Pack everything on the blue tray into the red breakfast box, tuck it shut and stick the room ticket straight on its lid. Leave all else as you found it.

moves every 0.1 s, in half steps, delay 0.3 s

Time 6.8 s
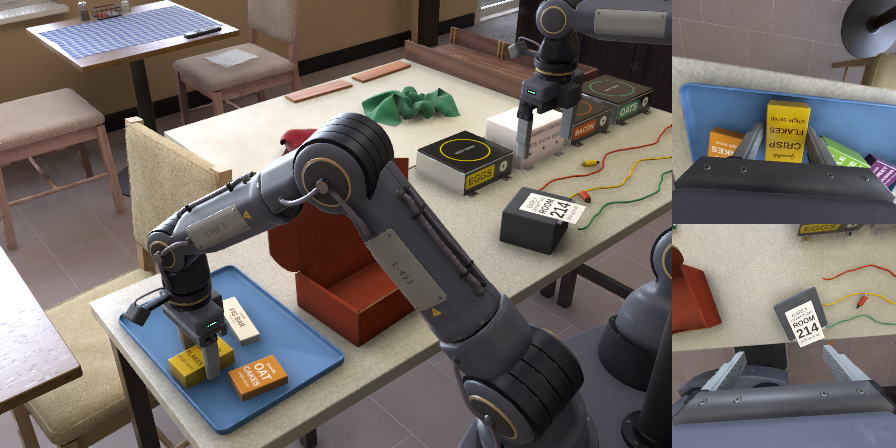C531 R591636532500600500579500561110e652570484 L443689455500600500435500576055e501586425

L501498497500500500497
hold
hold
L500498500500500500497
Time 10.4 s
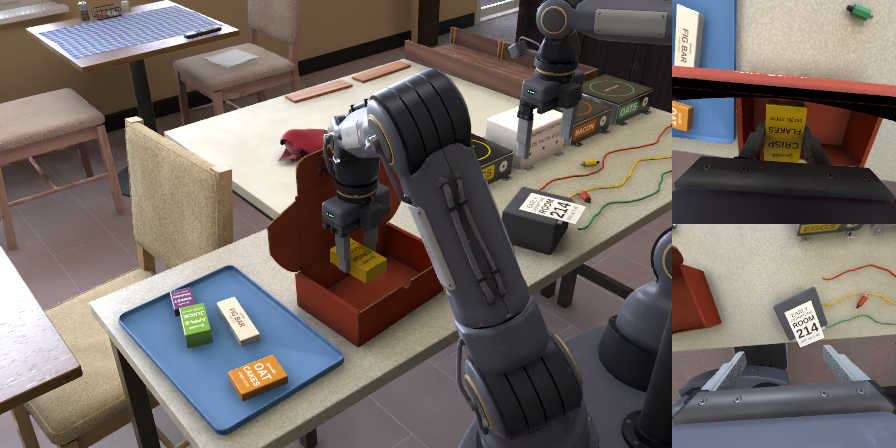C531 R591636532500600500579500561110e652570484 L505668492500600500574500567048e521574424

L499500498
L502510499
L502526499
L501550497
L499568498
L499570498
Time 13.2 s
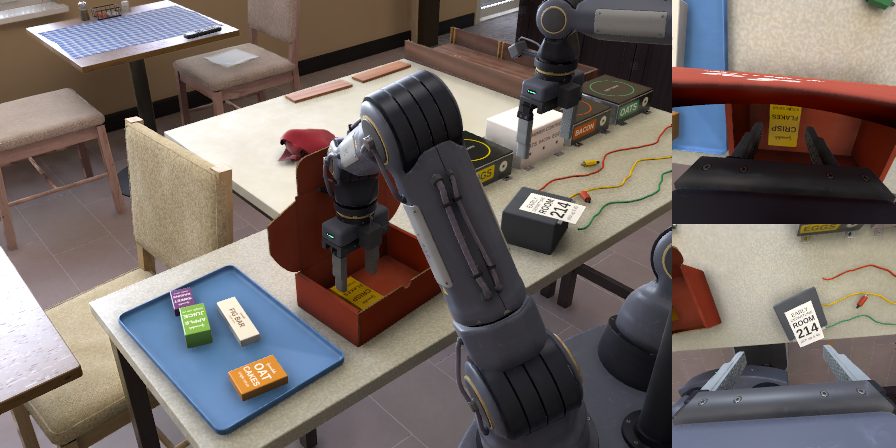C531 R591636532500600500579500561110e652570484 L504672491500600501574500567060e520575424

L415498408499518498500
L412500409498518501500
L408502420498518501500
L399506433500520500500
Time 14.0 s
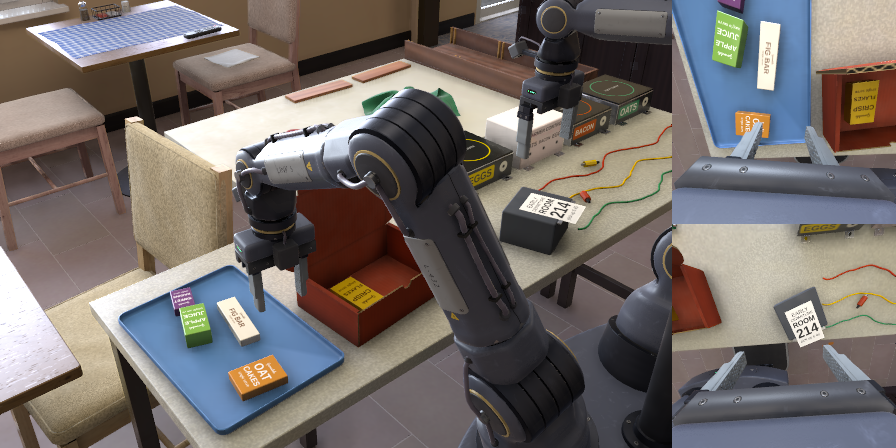C531 R591636532500600500579500561110e652570484 L469666463501600501588499547060e514575408

L404520550500516500500
L418518546500514500500
L441512535501510502500
L463506520501506502500
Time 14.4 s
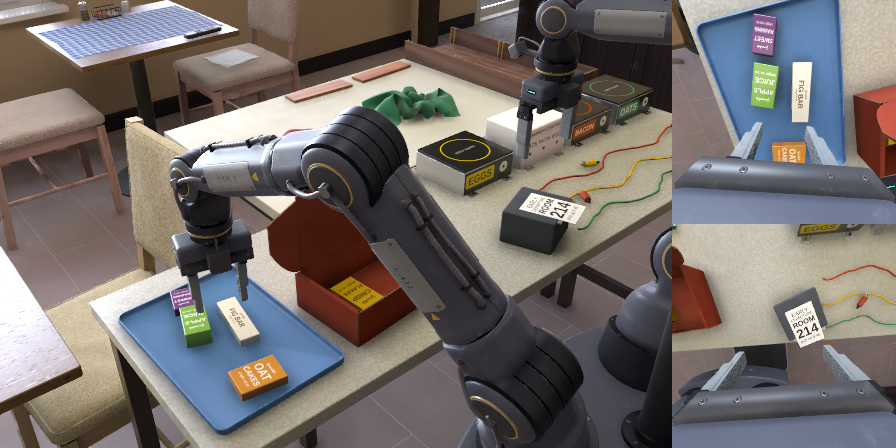C531 R590636532500600500579500561110e652570484 L446670471501600500593499535060e501586422

L485500510
hold
L503498501
hold
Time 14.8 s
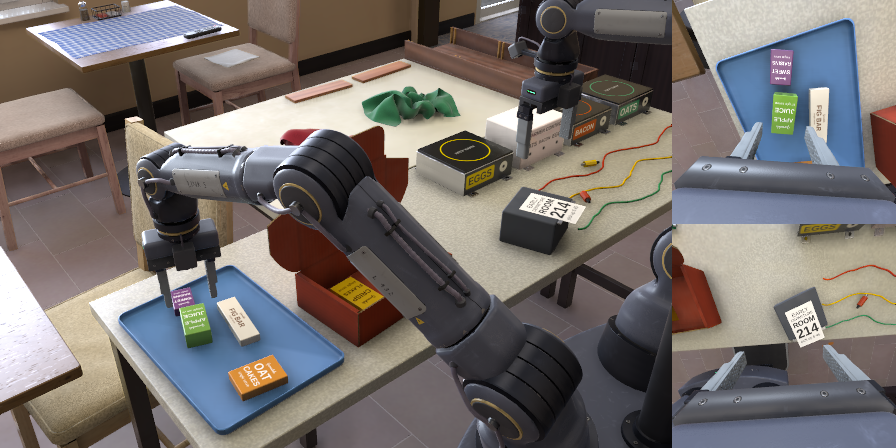C531 R591636532500600500579500561110e652570484 L437673476501600500595500530060e495593428

hold
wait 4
L503506501501500502496
L503518501
L503534501
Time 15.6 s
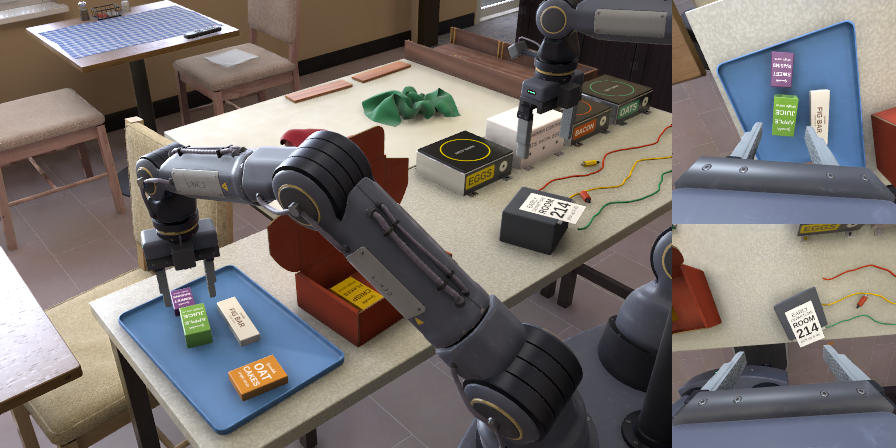C531 R591636532500600500579500561110e652570484 L437673477500600500595500530060e495593428

L502548499
L503552501
L502546499
L502532499
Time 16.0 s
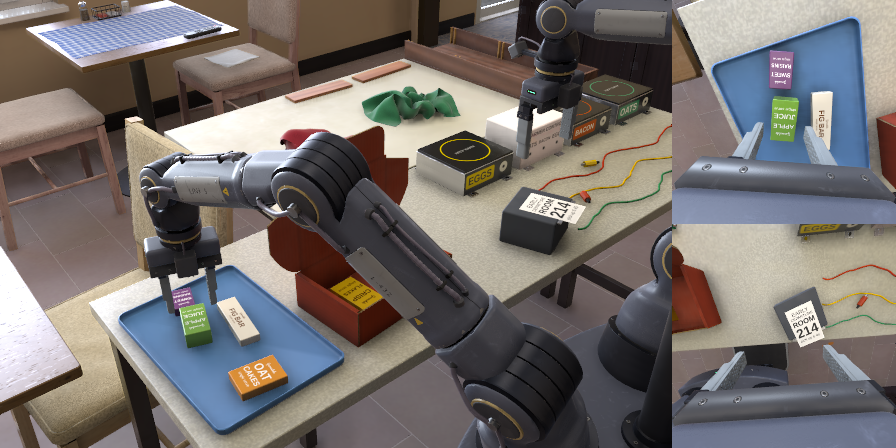C531 R591636532500600500579500561110e652570484 L437679477500600500595500530056e494595429

L501520497
L502510499
hold
hold
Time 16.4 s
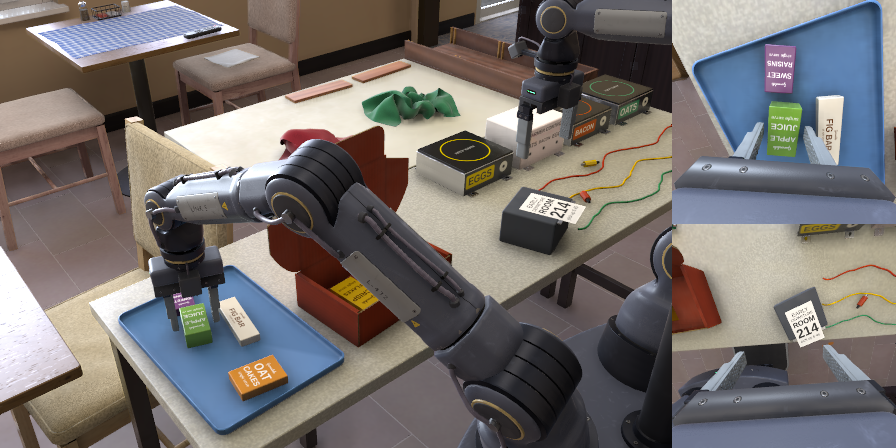C531 R591636532500600500579500561110e652570484 L437687477500600500595500530056e492597430

hold
L500498500500500500497
hold
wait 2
L501498497500500500496
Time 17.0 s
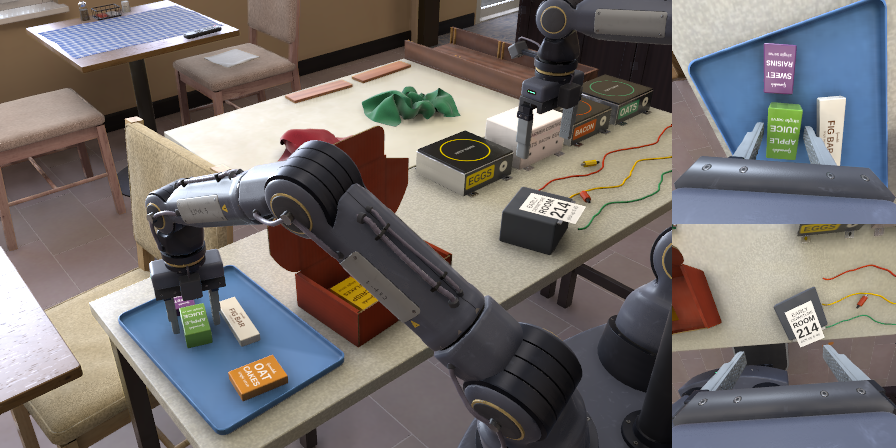C531 R591636532500600500579500561110e652570484 L437687477500600500595500530056e492598430

hold
L502498499500500500497
hold
L502498499500500500497
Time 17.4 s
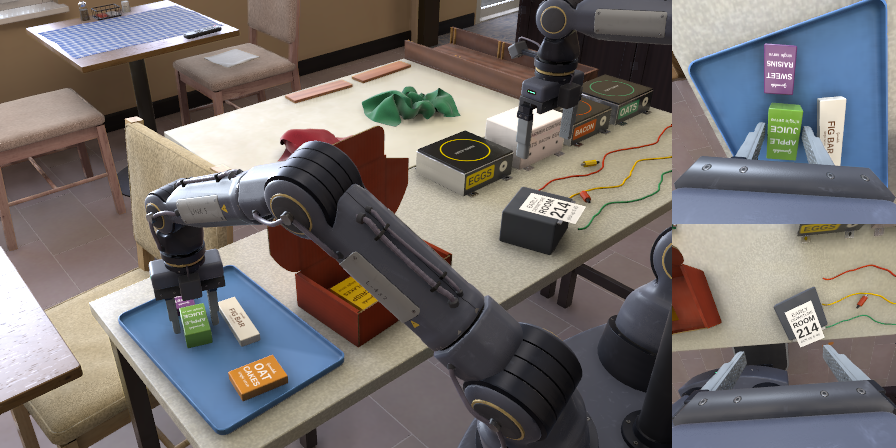C531 R591636532500600500579500561110e652570484 L437688477500600500595500530052e492598430

hold
L502498499500500500497
hold
L502498499500500500497
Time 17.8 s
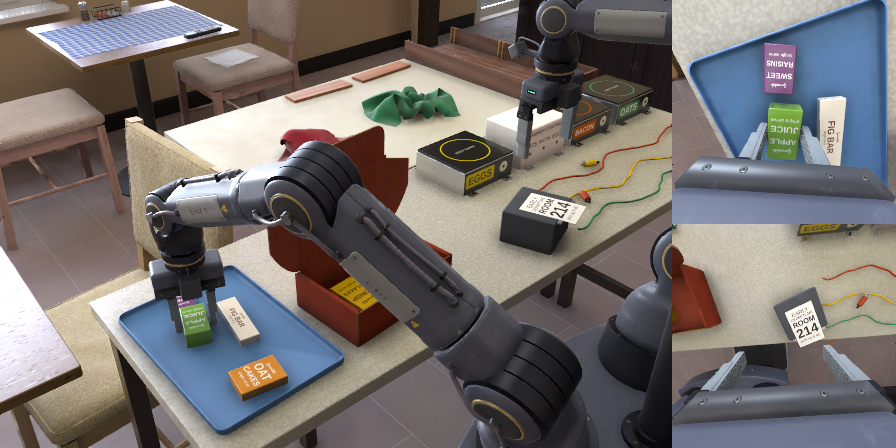C531 R591636532500600500579500561110e652570484 L437687477500600500595500530046e492598430

hold
hold
hold
hold
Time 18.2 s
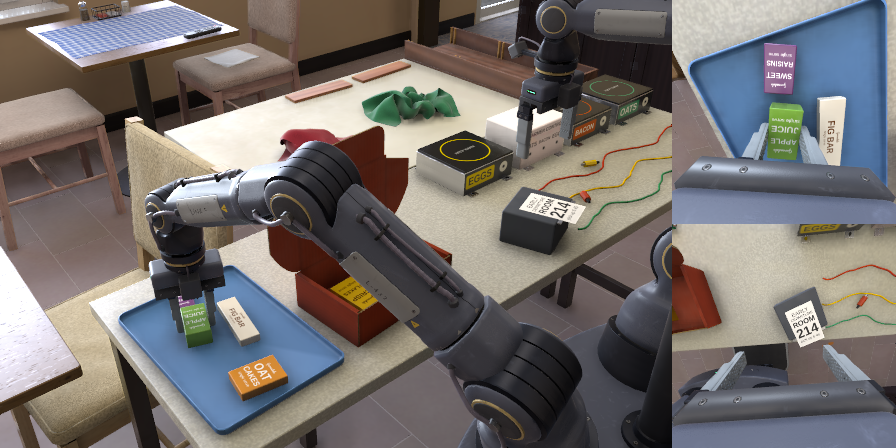C531 R591636532500600500579500561110e652570484 L437687477500600500595500530041e492598430

hold
L502486499
L501468497
L506440495
L520420486500498500500
L547420464500494500500
L577434443500488500500
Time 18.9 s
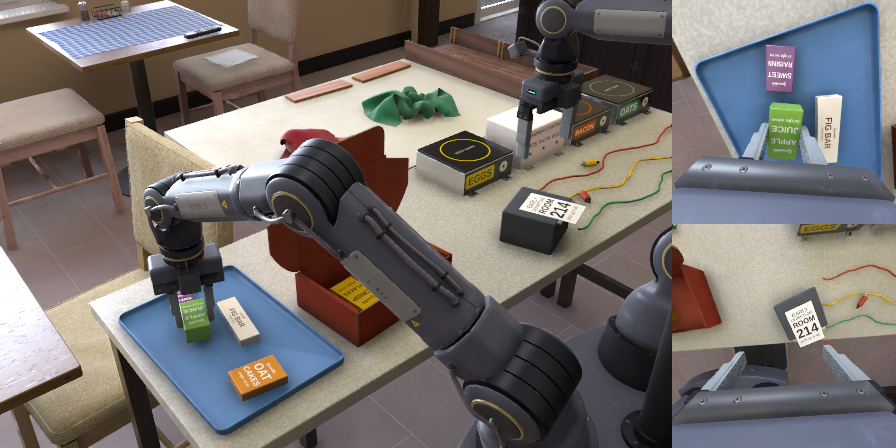C531 R590636532500600500579500561110e652570484 L437681477500600500595500530041e493595429

L598454435500486500500
L607464442500484500500
L617478461500484500500
L622490486499484498500
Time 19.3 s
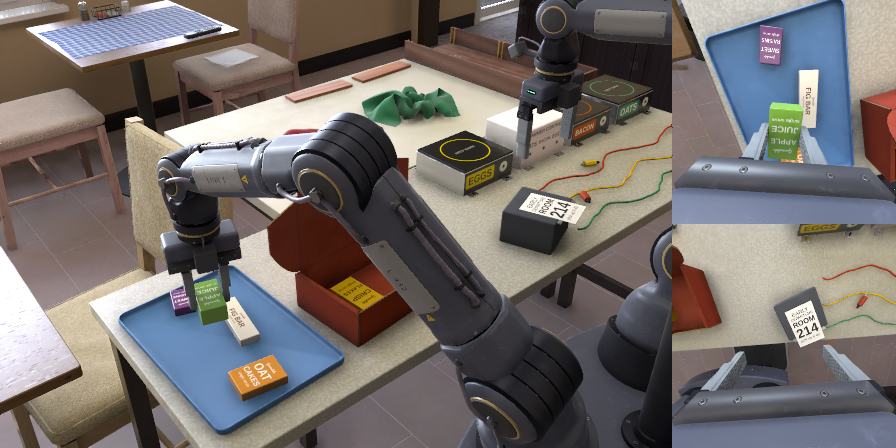C531 R591636532500600500579500561110e652570484 L451668467500600500593500537041e505581417

L619498521499486498500
L609498552499486498500
L604498574500484500500
L596498585500484500500
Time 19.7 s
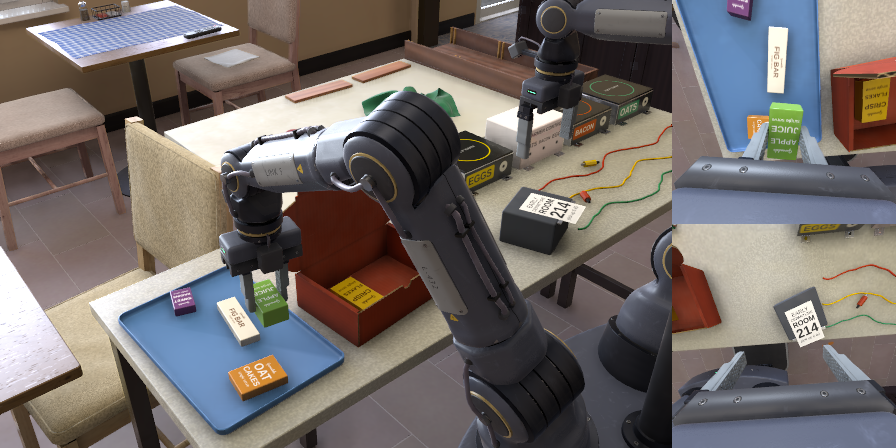C531 R591636532500600500579500561110e652570484 L475665464500600500588500547041e517573406

L592500589501486497500
L590498590501486497500
L589498588500486500500
L588498586500486500500
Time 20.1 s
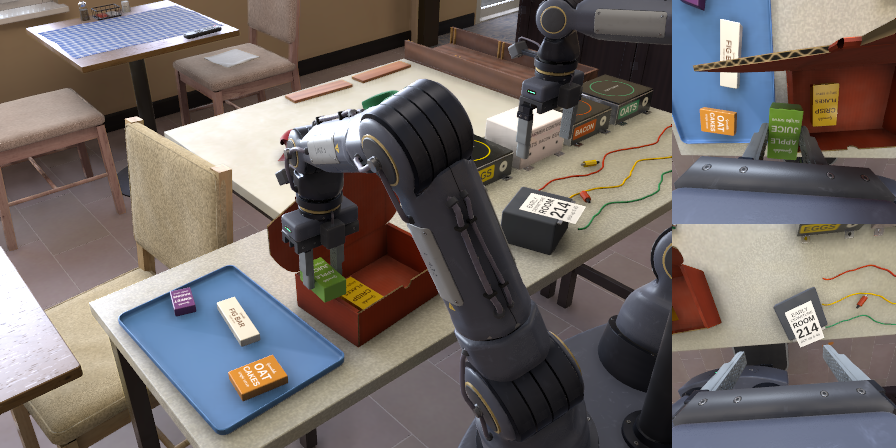C531 R591636532500600500579500561110e652570484 L496665481500600500582500557041e519573414

L581500581502486499500
L571502568502488499500
L549506545
L524510522500496500500
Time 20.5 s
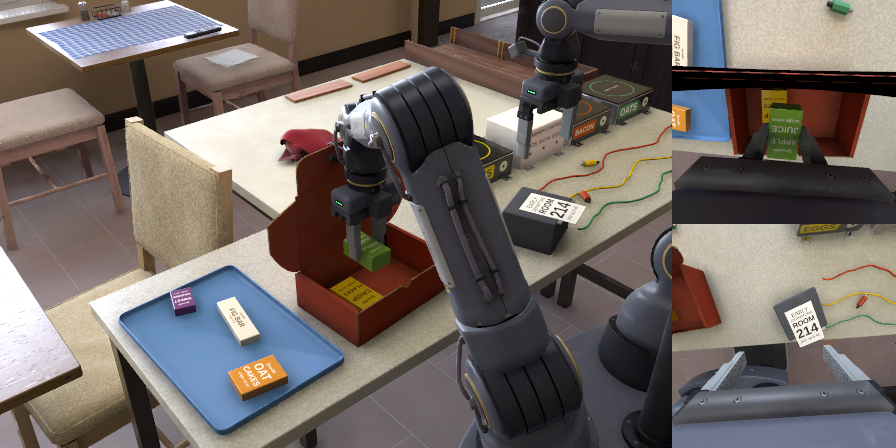C531 R591636532500600500579500561110e652570484 L514665500500600500576500565041e523575428

L509508509
L503502501502500499500
hold
hold
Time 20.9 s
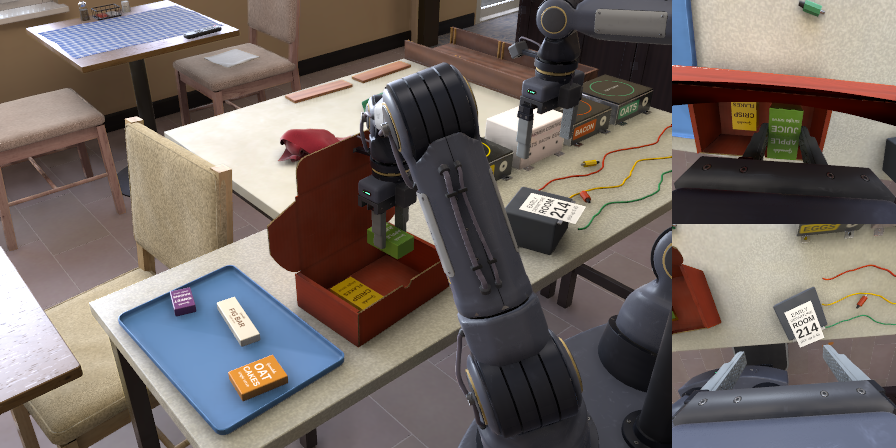C531 R591636532500600500579500561110e652570484 L521667506500600499573500568041e525576435

hold
hold
L499500498
L496500497
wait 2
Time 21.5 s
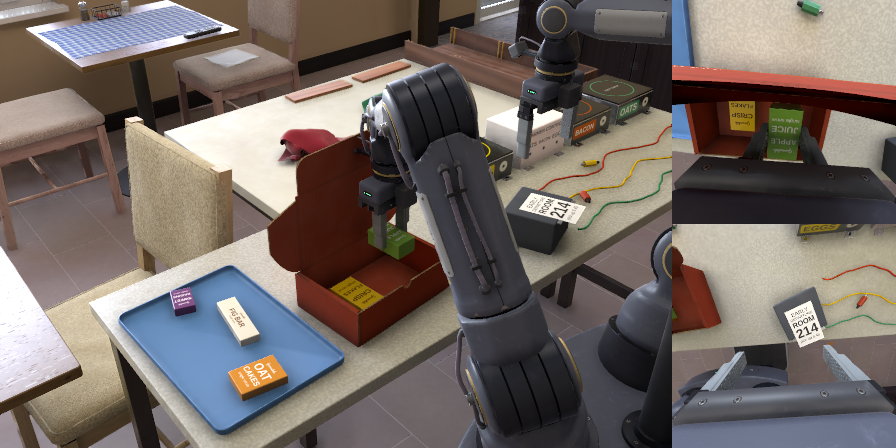C531 R591636532500600500579500561110e652570484 L521667506500600500574500567041e525576435

hold
L502510499
L502526499
L501550497
L499566498
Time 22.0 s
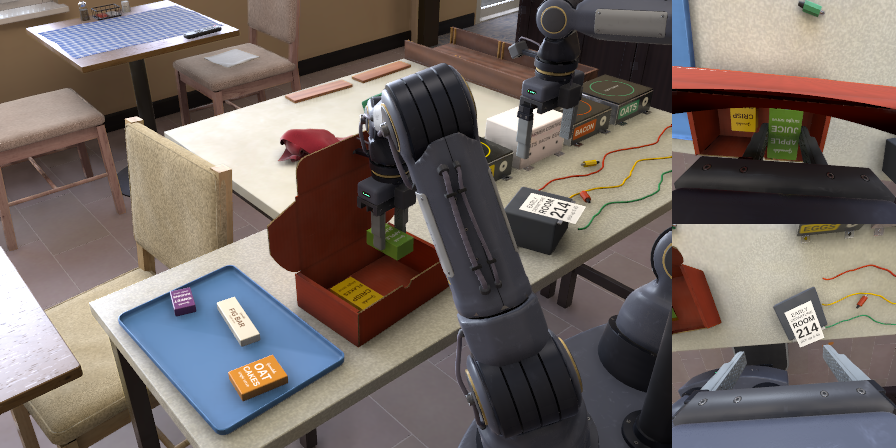C531 R591636532500600500579500561110e652570484 L520667506500600500574500567041e525576435

L501570497
L501562497
L501544497
L499528498
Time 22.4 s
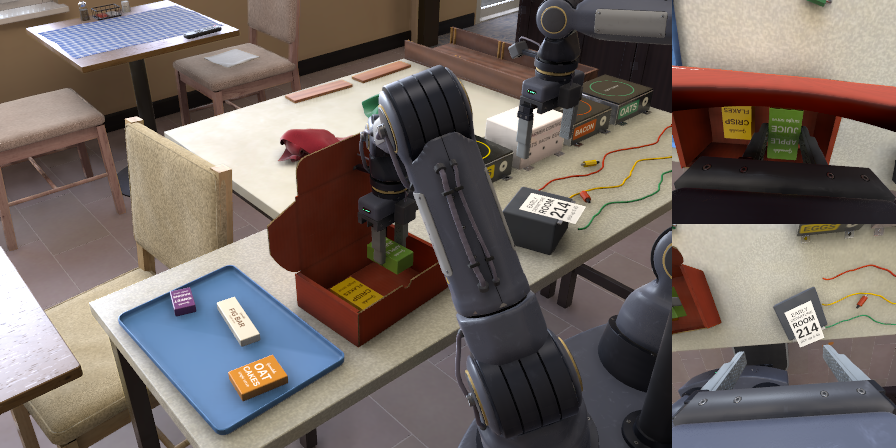C531 R591636532500600500579500561110e652570484 L520678506500600500574500567041e524579440

hold
L499502498
hold
hold
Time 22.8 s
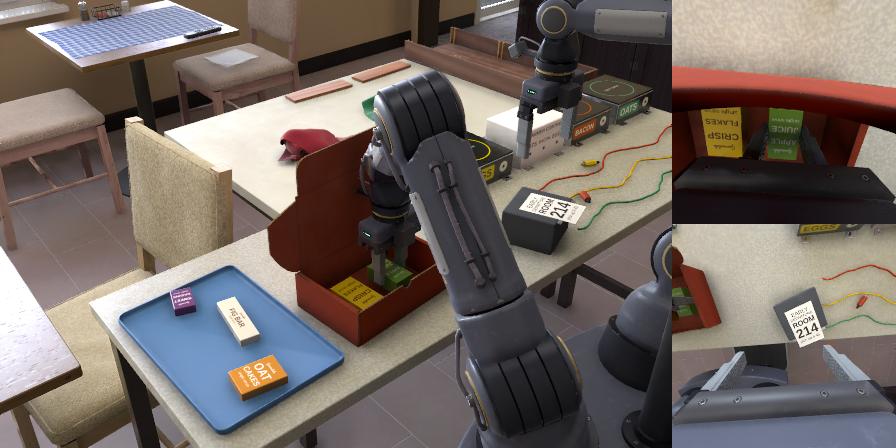C531 R591636532500600500579500561110e652570484 L520687506500600500574500567041e523582443

L501498497500500500530
hold
hold
hold
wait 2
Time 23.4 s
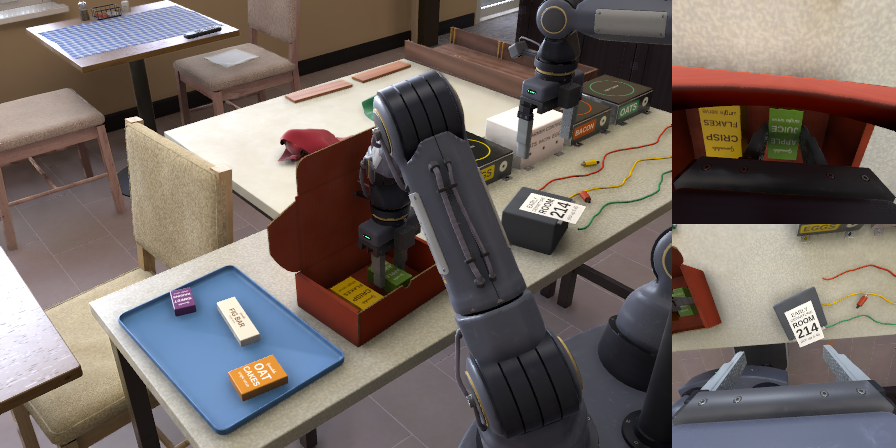C531 R591636532500600500579500561110e652570484 L520687506500600500574500567050e523582443

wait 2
L500492500
L500482500
L502460499
L501436497
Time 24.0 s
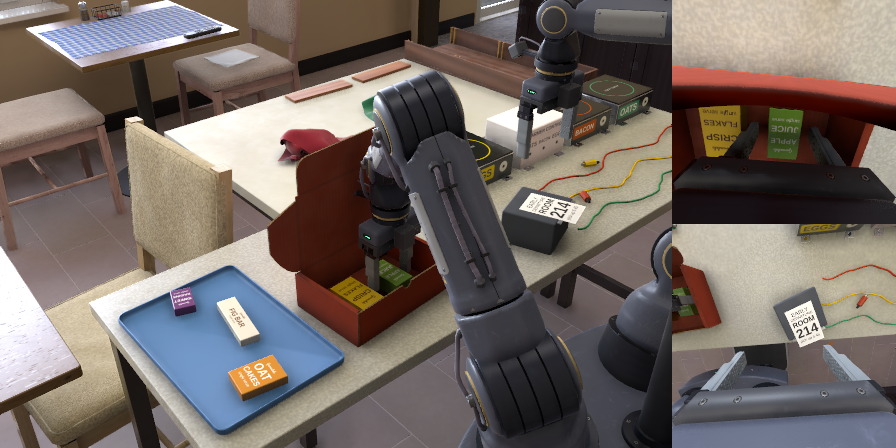C531 R591636532500600500579500561110e652570484 L520687506500600500574500567071e523581443

L490422483500492500500
L474424459500478500500
L454444433500464500500
L439472414500452500500
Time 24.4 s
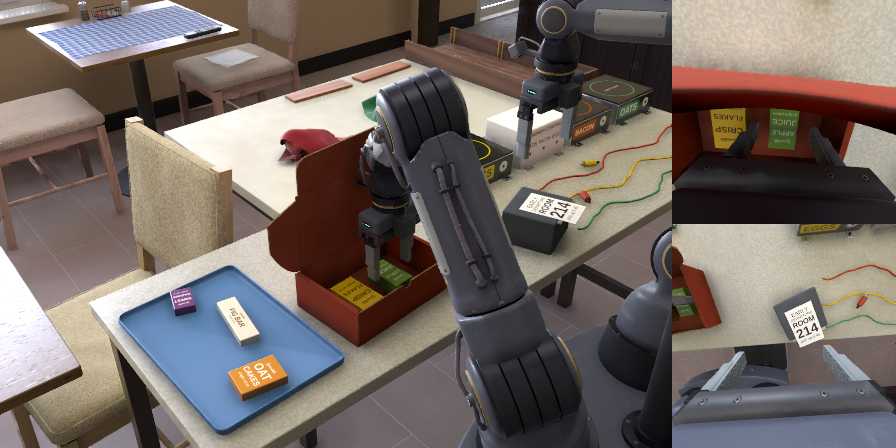C531 R591636532500600500579500561110e652570484 L520677506500600500574500568071e524578437

L432494404500446500500
L430500401500444500500
L433500403498446501500
L432502404498446501500
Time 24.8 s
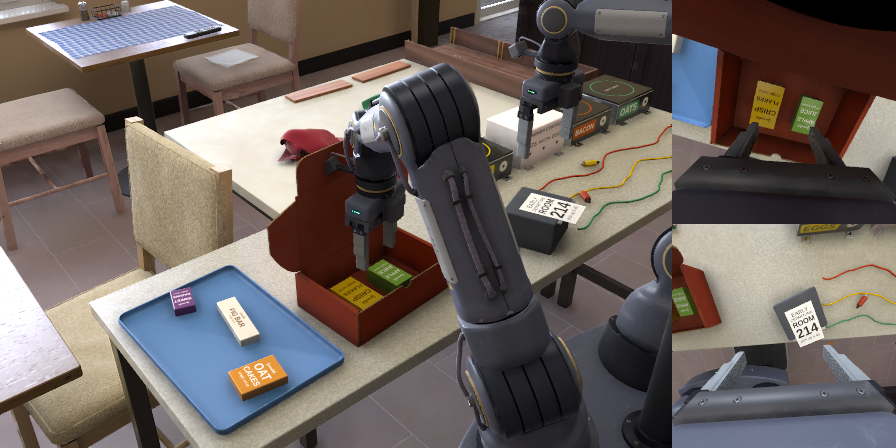C531 R591636532500600500579500561110e652570484 L510668492500600501552499586071e524572421

L425504405500444500500
L421508409500444500500
L415512416498444501500
L411516425498446501500
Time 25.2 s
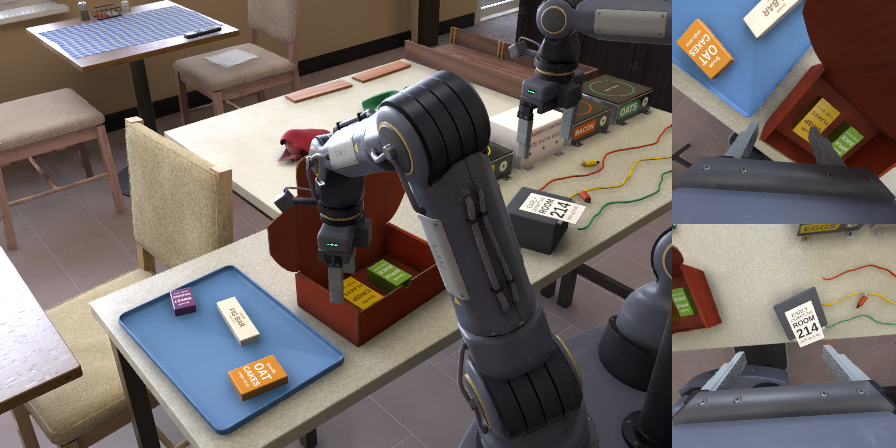C531 R591636532500600500579500561110e652570484 L495669472500600500514500599071e523571408

L413518435500450500500
L423518446500456500500
L439516456500464500500
L459510471500476500500
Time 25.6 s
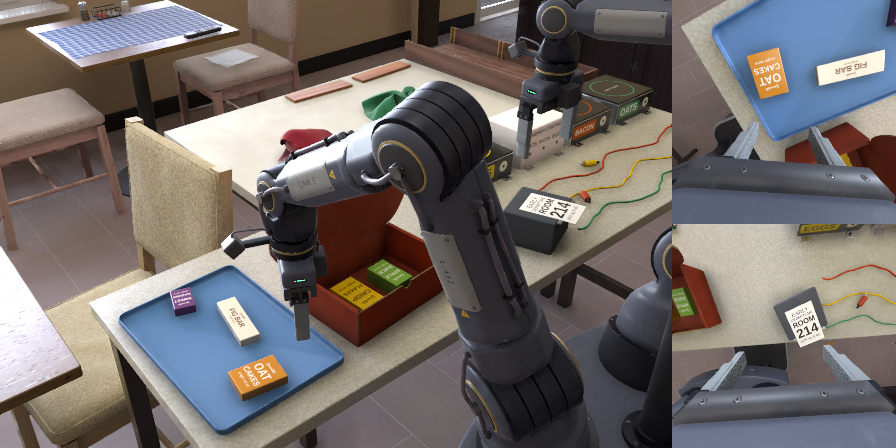C531 R591636532500600500579500561110e652570484 L477672455500600500475500597071e521571405

L479504484499486503500
L493500495
hold
hold
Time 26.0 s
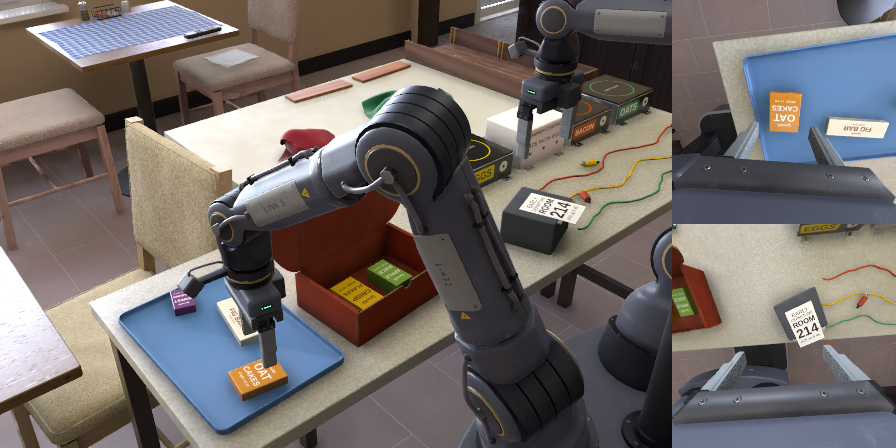C531 R591636532500600500579500561110e652570484 L465675447500600500452500588071e518573407

hold
hold
L503500501
hold
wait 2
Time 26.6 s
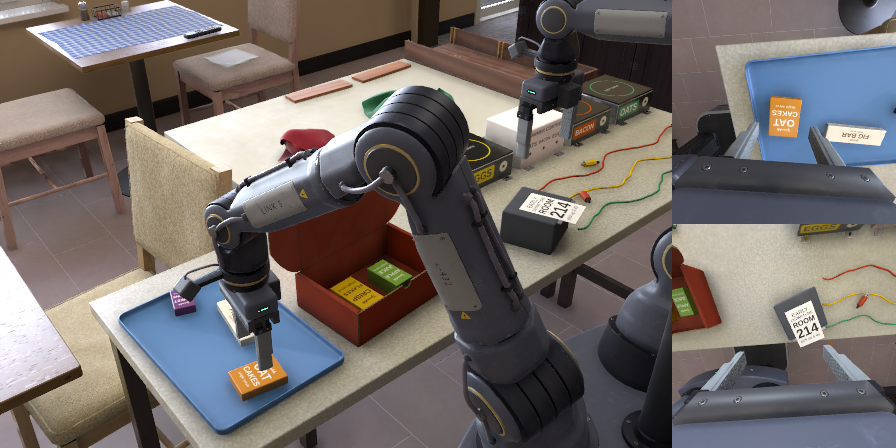C531 R591636532500600500579500561110e652570484 L465675447500600500452500588071e518573407

L502506499
L502518499
L501536497
L501548497
L502550499
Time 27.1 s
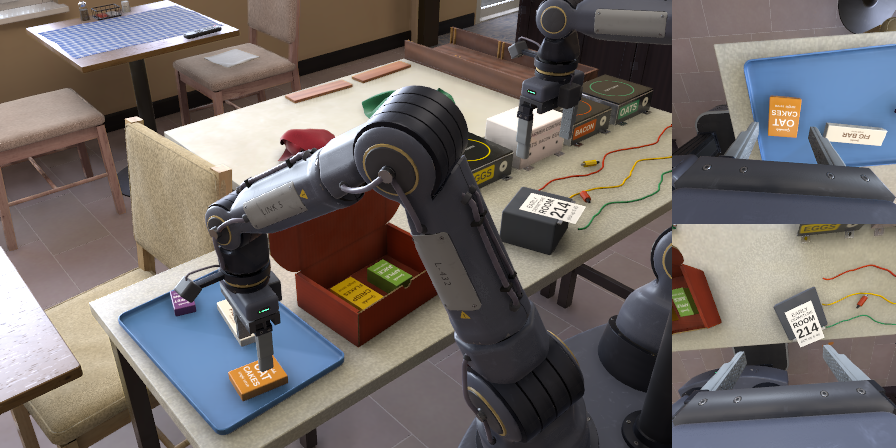C531 R591636532500600500579500561110e652570484 L466678447500600500452500588071e517573408

L502544499
L502532499
L502522499
hold
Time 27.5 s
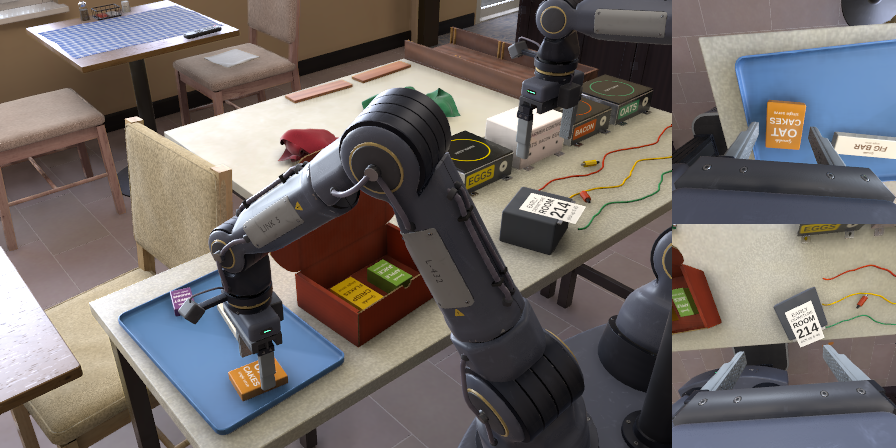C531 R591636532500600500579500561110e652570484 L466687447500600500452500588071e513576413

hold
hold
hold
L501500497502500499497
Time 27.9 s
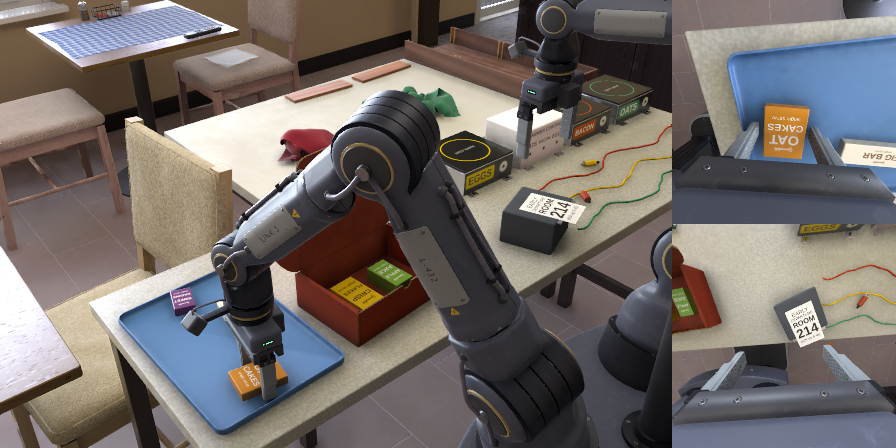C531 R591636532500600500579500561110e652570484 L466690447500600500452500588071e512576415

L501500497502500499496
hold
hold
L500498500500500500497
hold
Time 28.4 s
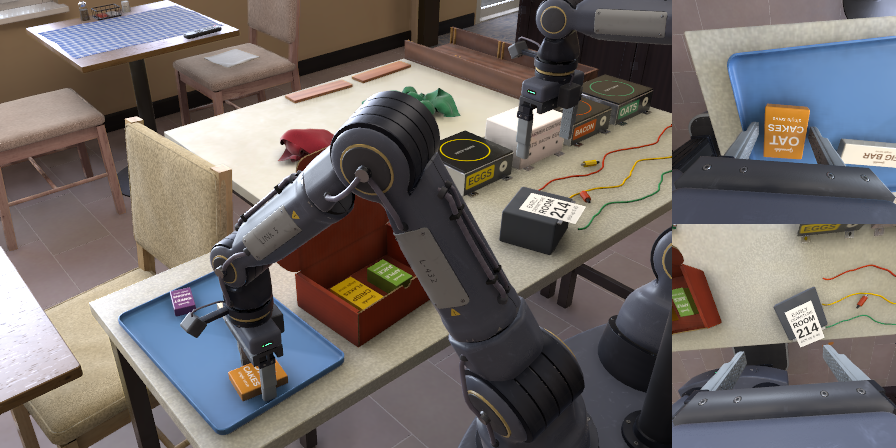C531 R591636532500600500579500561110e652570484 L466690447500600501452499588067e512576414

L502498499500500500497
hold
L502498499500500500497
hold
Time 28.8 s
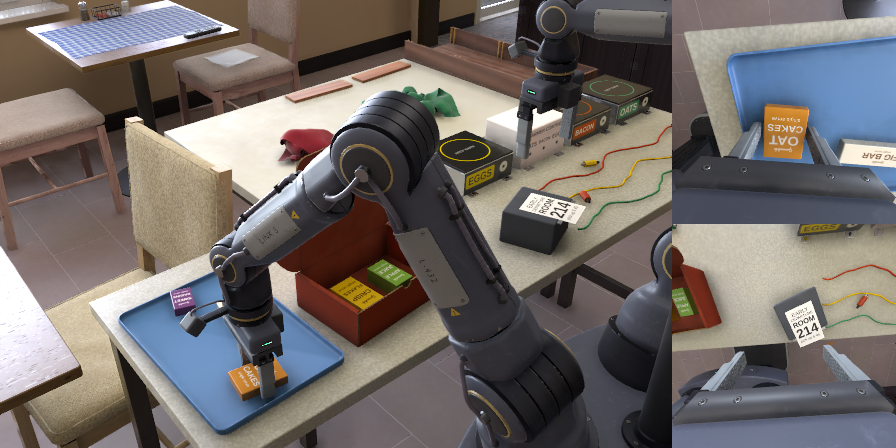C531 R591636532500600500579500561110e652570484 L466690447500600501452500588061e512577415

L500500500500500500497
hold
L502500499500500500497
hold
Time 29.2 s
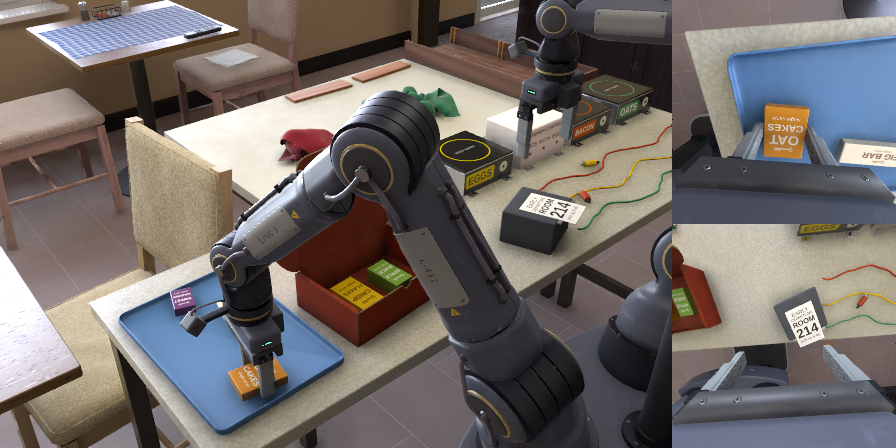C531 R591636532500600500579500561110e652570484 L466690447500600500452500588056e512577415

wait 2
L502486499
L502468499500502500500
L504440505501506502500
L514422515501514502500
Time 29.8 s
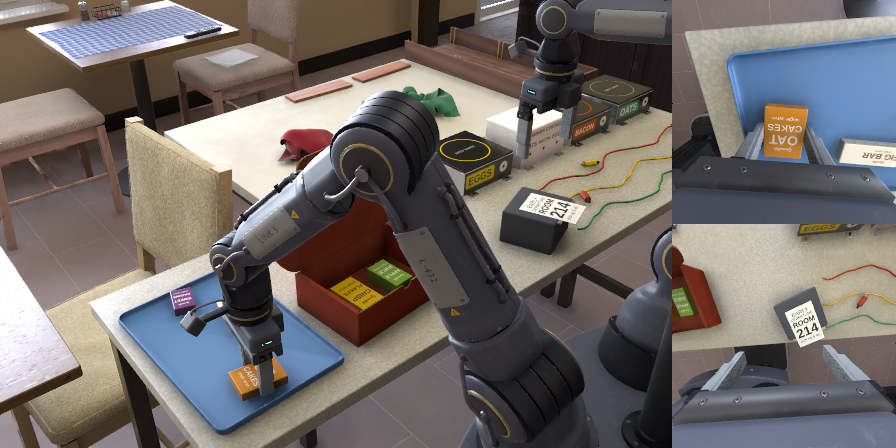C531 R591636532500600500579500561110e652570484 L466690447500600500452500588054e512576414

L537426540500534500500
L560444564500556500500
L571460579500568500500
L575468582500572500500
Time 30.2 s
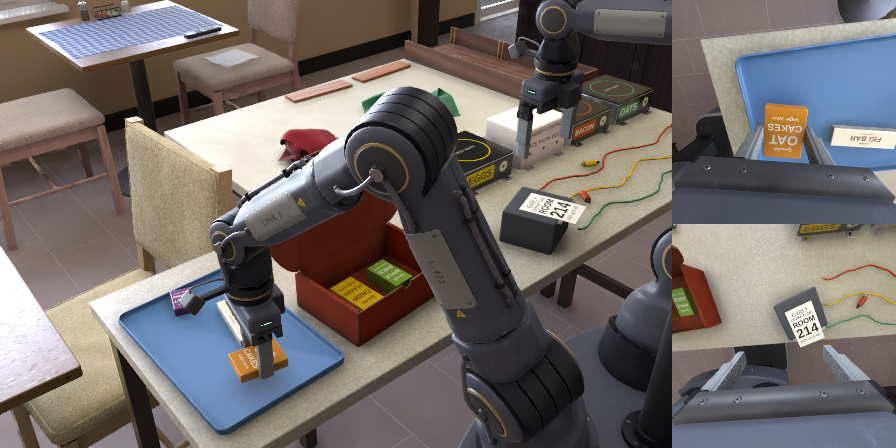C531 R591636532500600500579500561110e652570484 L468677450500600501459499591054e518573408

L575476582500570500500
L576482583500570500500
L576490583500570500500
L576494583500570500500
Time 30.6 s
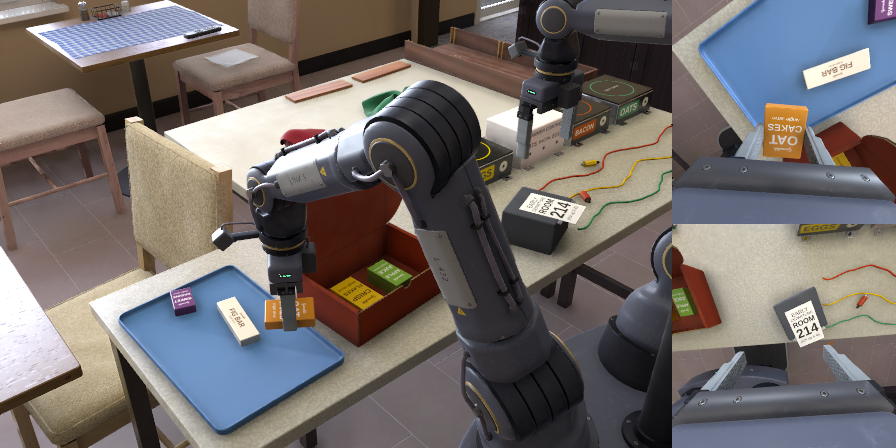C531 R591636532500600500579500561110e652570484 L482669466500600500507500600054e521572410

L571498579500566500500
L562500570500558500500
L545506547502540499500
L526512525502522499500
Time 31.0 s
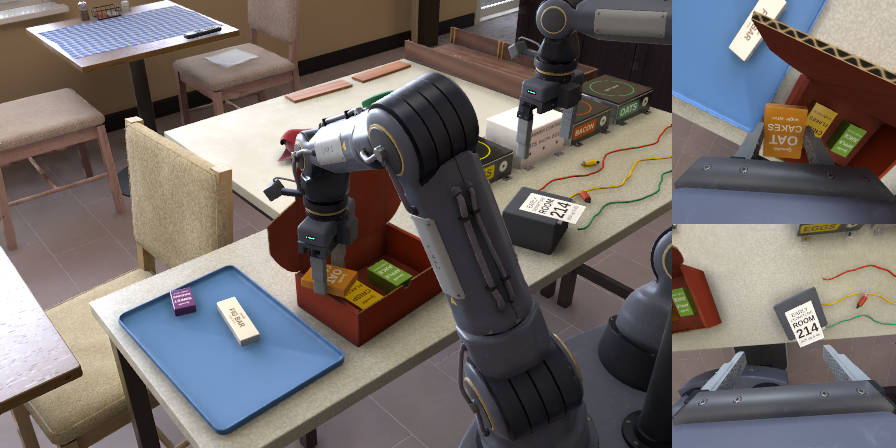C531 R591636532500600500579500561110e652570484 L497667484500600500554500584054e521573419

hold
L503502501500502500500
hold
hold
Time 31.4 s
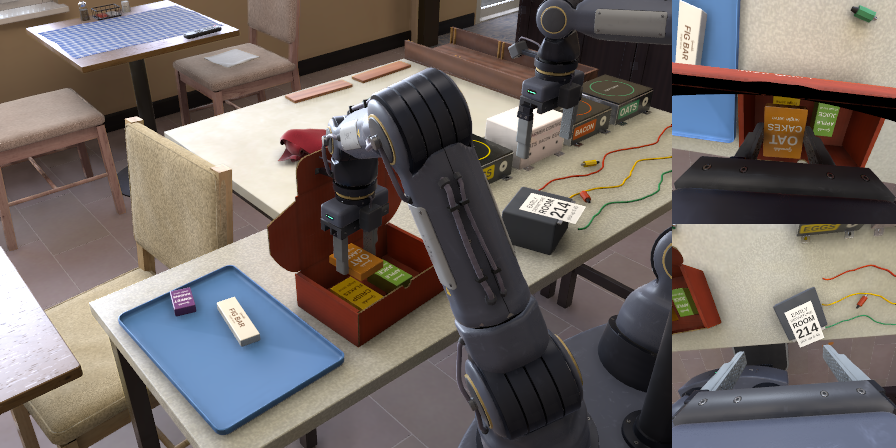C531 R591636532500600500579500561110e652570484 L505669492500600500574500568054e521574425

L499508498
L499518498
L501534497
L501546497
L499546498
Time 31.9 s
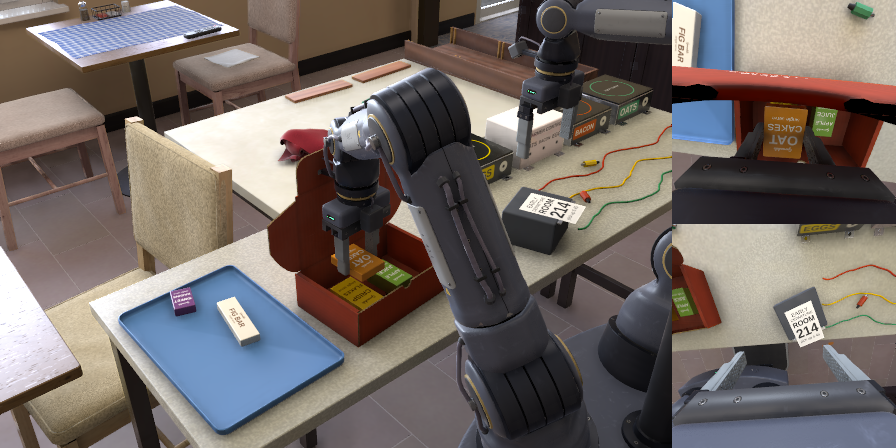C531 R591636532500600500579500561110e652570484 L505670493500600500574500568054e521575426

L499540498
L501528497
L501518497
L500508500
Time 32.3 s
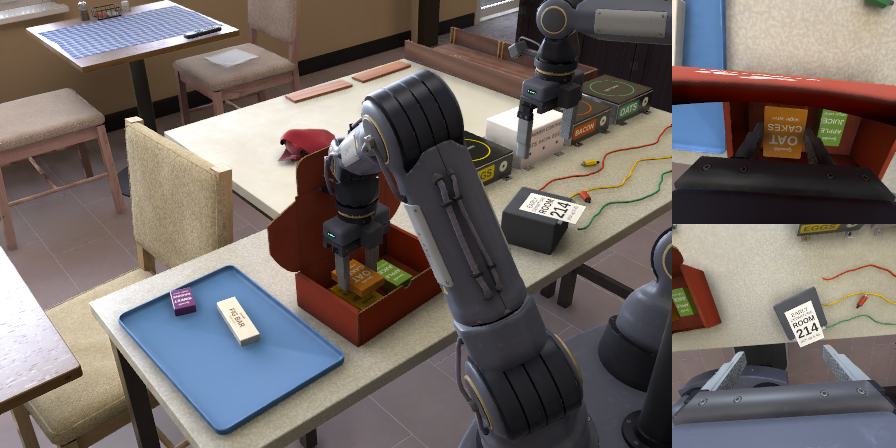C531 R591636532500600500579500561110e652570484 L505679493500600500574500568054e519577430

hold
hold
hold
L501498497500500500512
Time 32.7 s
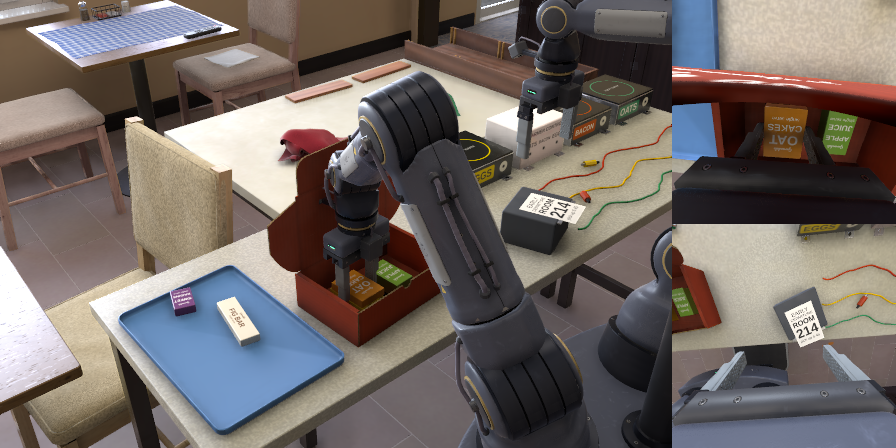C531 R591636532500600500579500561110e652570484 L505683493500600500574500568054e519577431

hold
hold
hold
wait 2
L500494500
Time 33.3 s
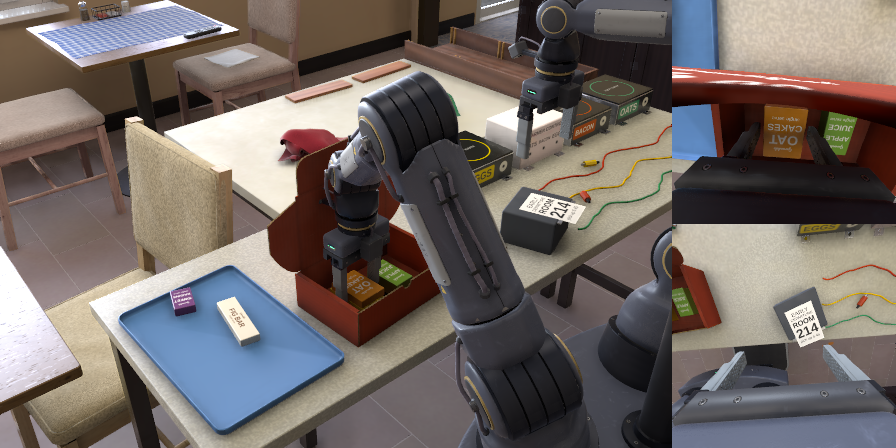C531 R591636532500600500579500561110e652570484 L505683492500600500574500568066e519577431

L500484500
L502464499
L501440497
L489426490504502503500
L466424476509506505500
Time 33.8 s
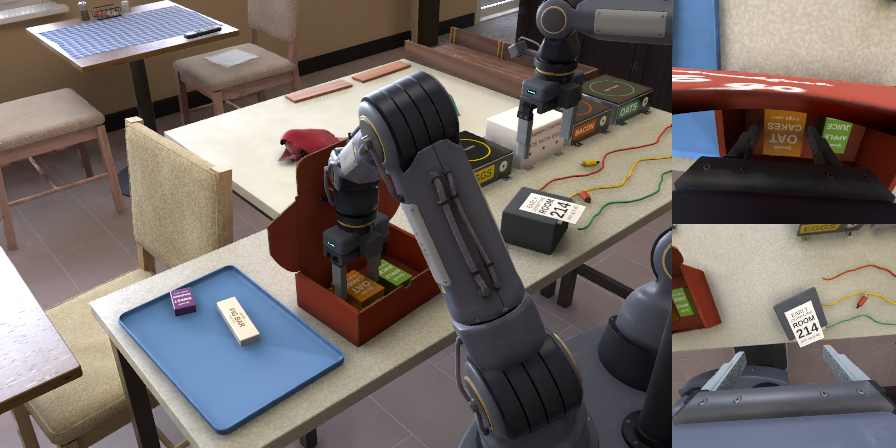C531 R591636532500600500579500561110e652570484 L505680493500600500574500568066e519577429

L438442459513510509500
L416472445517512512500
L405496441520514515500
L402508445520516515500
